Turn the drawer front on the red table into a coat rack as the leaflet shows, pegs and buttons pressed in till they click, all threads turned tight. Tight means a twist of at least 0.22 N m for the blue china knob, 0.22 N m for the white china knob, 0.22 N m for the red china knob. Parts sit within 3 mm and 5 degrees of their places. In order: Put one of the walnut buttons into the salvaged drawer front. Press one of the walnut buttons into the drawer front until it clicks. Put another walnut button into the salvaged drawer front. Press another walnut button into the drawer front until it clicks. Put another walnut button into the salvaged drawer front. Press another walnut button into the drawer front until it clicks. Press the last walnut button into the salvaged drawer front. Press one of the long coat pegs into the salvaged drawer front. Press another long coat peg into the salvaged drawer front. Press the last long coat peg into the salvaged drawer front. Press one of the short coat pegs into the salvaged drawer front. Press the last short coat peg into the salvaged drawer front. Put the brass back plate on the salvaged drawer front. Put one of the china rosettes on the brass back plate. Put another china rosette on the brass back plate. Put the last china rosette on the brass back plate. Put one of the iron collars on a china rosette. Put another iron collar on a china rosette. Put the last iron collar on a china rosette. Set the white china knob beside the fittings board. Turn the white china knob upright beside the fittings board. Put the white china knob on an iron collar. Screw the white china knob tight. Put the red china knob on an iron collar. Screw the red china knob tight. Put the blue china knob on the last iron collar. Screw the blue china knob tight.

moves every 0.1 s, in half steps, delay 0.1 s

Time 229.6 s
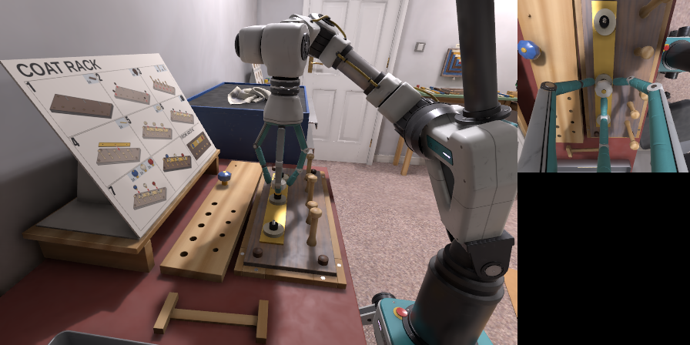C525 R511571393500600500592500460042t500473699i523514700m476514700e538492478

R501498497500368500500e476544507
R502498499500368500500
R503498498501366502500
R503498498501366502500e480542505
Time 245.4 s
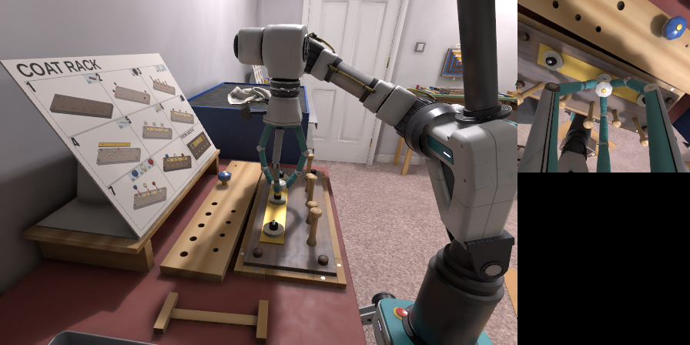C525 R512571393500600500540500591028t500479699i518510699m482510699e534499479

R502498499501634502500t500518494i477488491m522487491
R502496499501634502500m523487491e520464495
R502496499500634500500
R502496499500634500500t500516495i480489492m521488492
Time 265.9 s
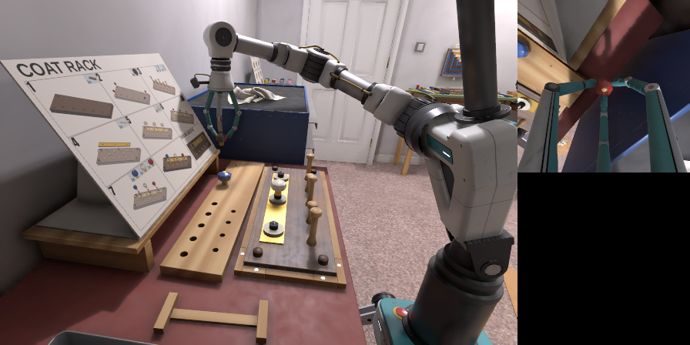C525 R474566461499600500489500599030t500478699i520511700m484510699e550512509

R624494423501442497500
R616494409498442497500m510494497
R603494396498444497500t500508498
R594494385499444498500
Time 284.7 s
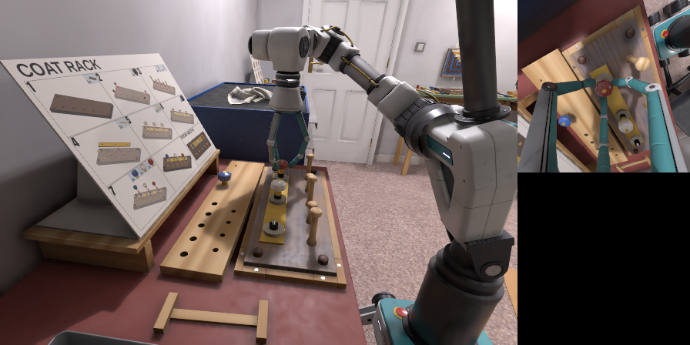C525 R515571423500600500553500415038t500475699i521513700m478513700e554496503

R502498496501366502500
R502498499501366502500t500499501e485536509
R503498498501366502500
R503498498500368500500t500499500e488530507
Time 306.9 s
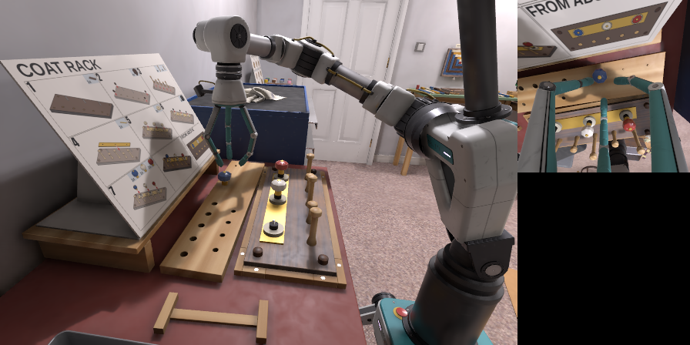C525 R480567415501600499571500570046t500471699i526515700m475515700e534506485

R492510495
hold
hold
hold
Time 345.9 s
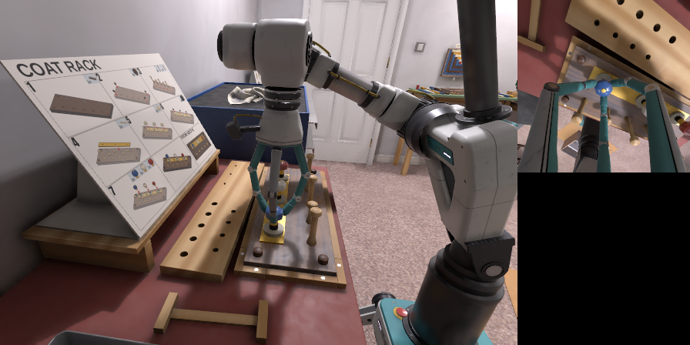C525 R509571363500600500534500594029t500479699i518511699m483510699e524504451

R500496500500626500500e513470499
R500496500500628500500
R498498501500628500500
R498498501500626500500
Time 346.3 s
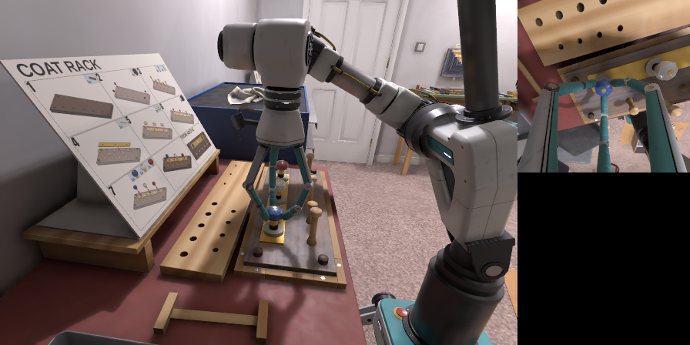C525 R509571363500600499590500543029t500479699i519511699m484511699e527498451

R499496503500626500500m525483489e520464495
R501496502500624500500
R501496502500616500500i471486488m524480488
R501496502500602500500i469491488m522476488
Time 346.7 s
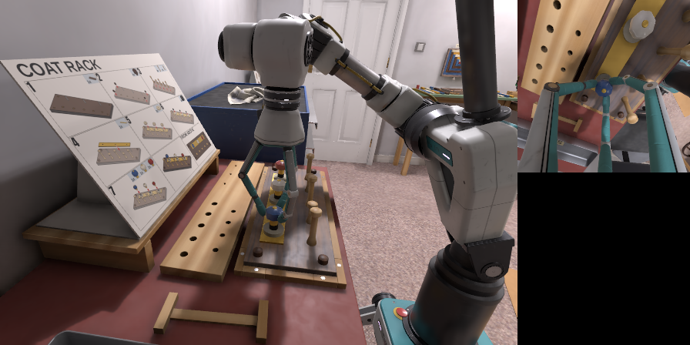C525 R508571363500600499595500470028t500480698i521505699m487515699e530491450

R502496503502582499500i468493489m520474489
R501496502502564499500i467494489m519472489
R503496501500548500500i467495488m518471488
R503496501500536500500i467496489m518470488
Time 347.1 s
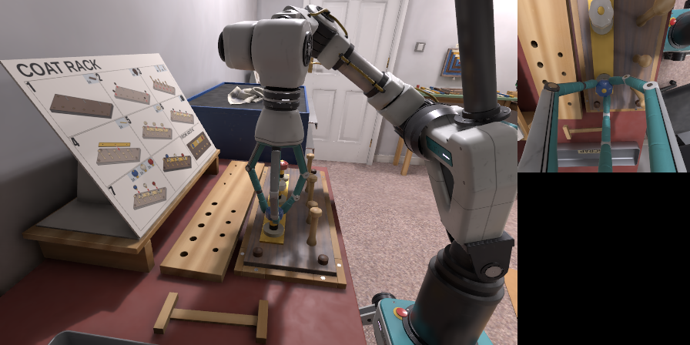C525 R508571363500600500574500433028t500480698i521505699m487515699e533488449

R503496501500522500500i466497489m517469488
Rt501520494i466498489m517468488
Rt501520494i465499489m516467488
Ri465500488
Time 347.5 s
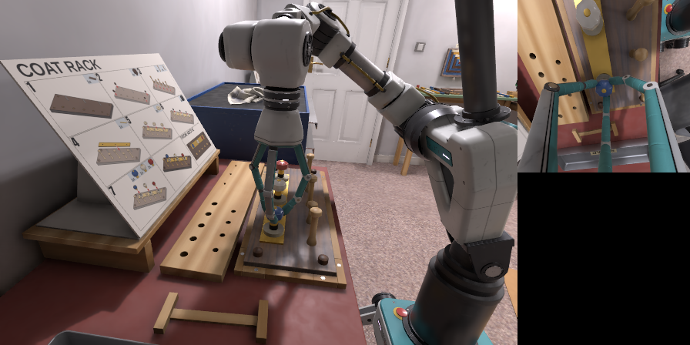C525 R508571363500600499568500426028t500480698i520506699m486514699e533487449

Rt501520493i465500488m516466487
hold
Rt501519494i465501488
hold
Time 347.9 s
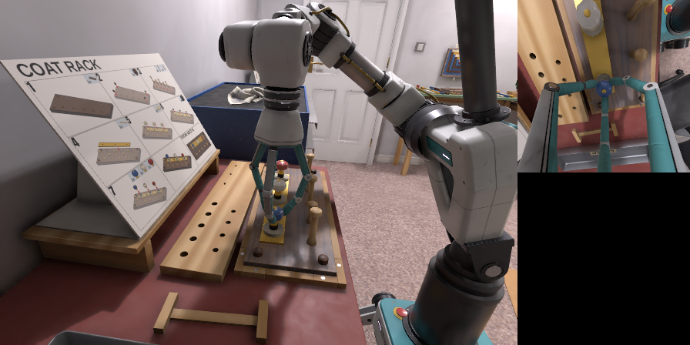C525 R508571363500600499568500427028t500480698i519508699m484512699e533487449

hold
Rt500510497i484497495m512487495
Rt500501500i501499500m501500500
Rt500499500i502499500m500501500
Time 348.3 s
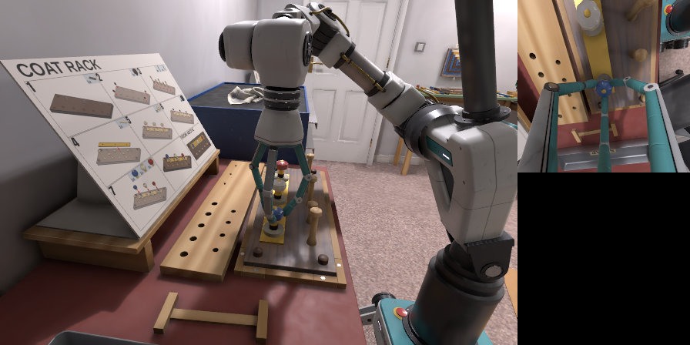C525 R508571363500600499568500427029t500479698i519509699m484514700e533487449

Rt500498500i501500500m498500500
R502498499t500498500i501501500m498499500
Rt500497500i502501500m498500500
Ri502501500m498500500
Rt500500499
Rt500499500i501502500m497500499
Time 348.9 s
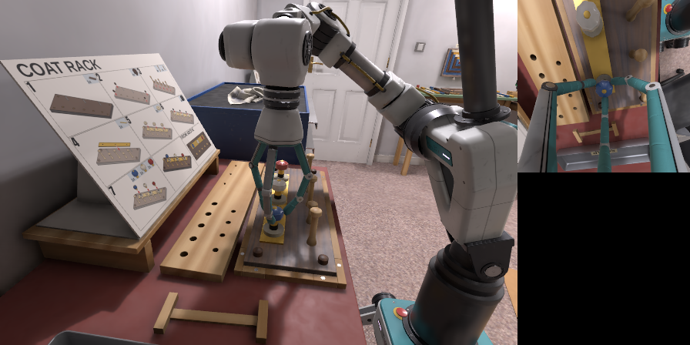C525 R508571364500600500567500426037t500475698i523510699m480515700e533487449

Ri501502500
Rt500498501i501503500m497500500
Rt500498501
Rm499499500
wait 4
R503500498
hold
hold
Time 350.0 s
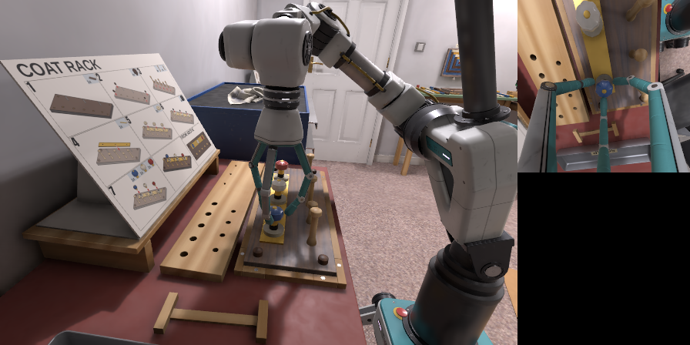C525 R508571363500600500567500426042t500473699i524513699m476513699e533487449

hold
R501476497
R502452499
R504418502
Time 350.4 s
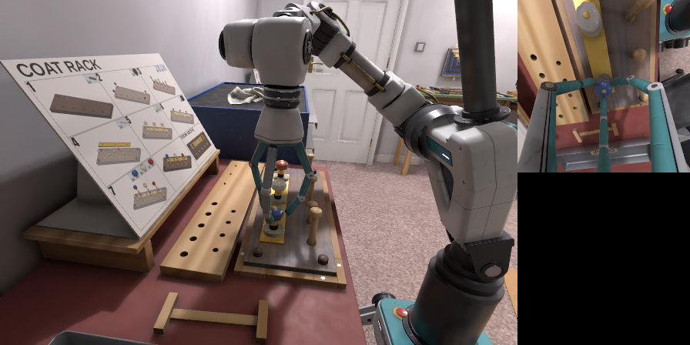C525 R508568363500600499567500426042t500473699i524513699m476513699e534486449

R508398509t500496500i503502500m497502500
R510384517t500491500i507505500m492505500
R513386522t500487500i511507500m488507500e534462517
R512406521t500490500
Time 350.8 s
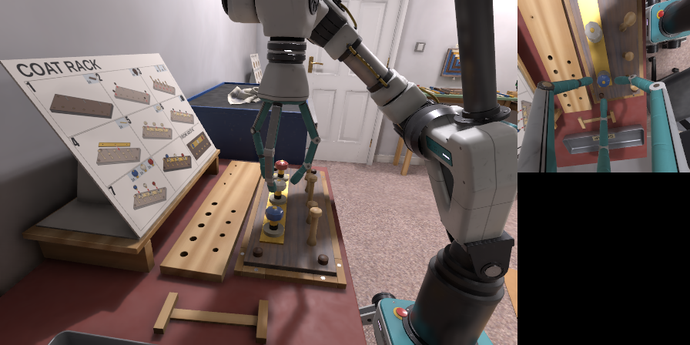C525 R509552366500600499567500426054t500466699i529517699m471517699e538482450

R512434516
R508462509
R503478505
hold
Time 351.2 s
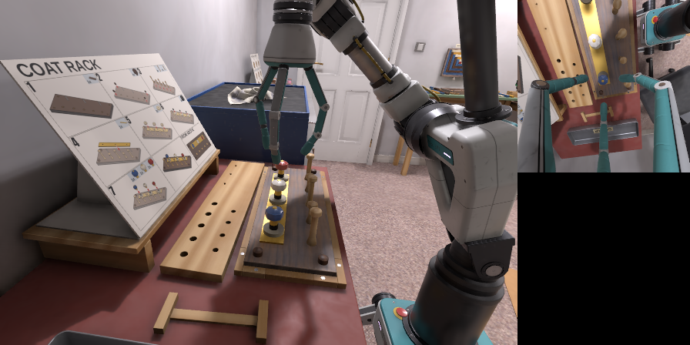C525 R511540369500600499567499426070t500459699i535521699m464521699e542476453

hold
hold
hold
hold
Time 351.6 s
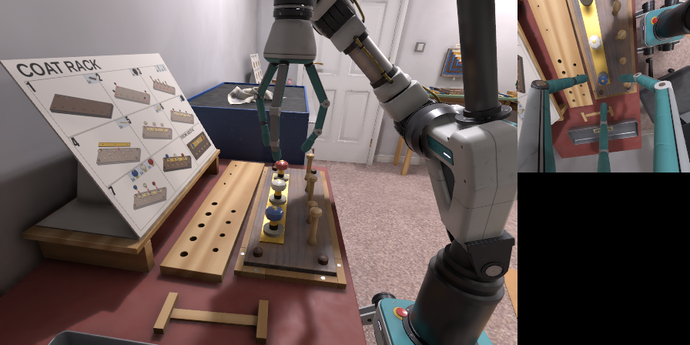C525 R511540369500600499567500426070t500459699i535521699m464521699e543476452

hold
R502498499
hold
hold
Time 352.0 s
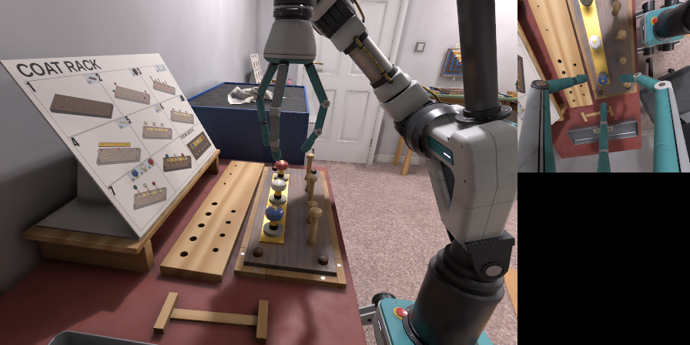C525 R511540369500600500567500426070t500459699i535521699m464521699e543476452

hold
hold
hold
hold
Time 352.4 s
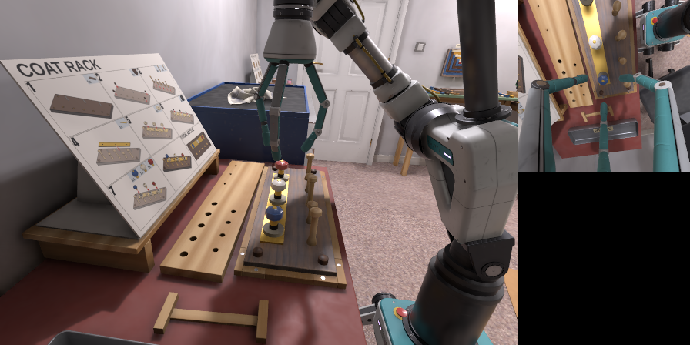C525 R511540369500600500567500426070t500459699i535521699m464521699e543476453

done
